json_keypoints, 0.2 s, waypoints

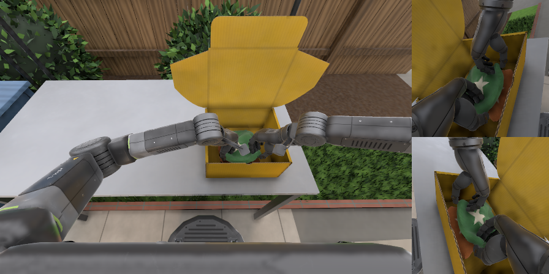R 369 -198 90, -17 1 -99, 77 62 -13, 19, tips 15 34 123, 21 68 125, 4 67 125, -12 65 121, -27 67 109. L 368 -81 89, -17 0 -99, -78 61 13, 28, tips 15 -25 124, 21 -68 125, 4 -68 125, -12 -69 122, -28 -71 109. Base. Head 0 54. Camera 73 -2 632, 57 0 -82, 0 -100 0
{"right": {"points": [388.8, -198.7, 208.1, 353.7, -210.2, 92.3, 383.8, -185.8, 87.3], "thumb": [15.4, 33.8, 123.1], "index": [20.8, 68.3, 124.7], "middle": [4.1, 67.4, 124.6], "ring": [-12.5, 64.8, 121.3], "little": [-27.3, 67.0, 108.9]}, "left": {"points": [388.7, -80.8, 207.4, 349.3, -66.6, 92.4, 387.1, -96.0, 86.0], "thumb": [14.9, -25.0, 124.4], "index": [20.9, -68.4, 125.2], "middle": [4.1, -68.2, 125.1], "ring": [-12.2, -69.3, 121.9], "little": [-27.8, -70.6, 109.2]}, "base": [0.0, 0.0, 0.000], "head": [0.001, 0.949]}

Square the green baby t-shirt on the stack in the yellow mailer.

{"right": {"points": [388.8, -200.7, 221.9, 352.3, -211.7, 106.2, 384.9, -185.7, 101.1], "thumb": [15.4, 30.8, 124.1], "index": [20.9, 68.5, 124.5], "middle": [4.3, 66.9, 124.5], "ring": [-12.5, 64.6, 121.3], "little": [-27.3, 66.3, 108.9]}, "left": {"points": [388.8, -78.9, 222.5, 350.4, -65.6, 107.0, 388.0, -94.9, 101.2], "thumb": [15.0, -24.6, 124.5], "index": [20.8, -69.0, 125.3], "middle": [4.1, -69.0, 125.2], "ring": [-12.1, -69.4, 121.8], "little": [-27.8, -71.0, 109.3]}, "base": [0.0, -0.1, 0.000], "head": [0.002, 0.948]}
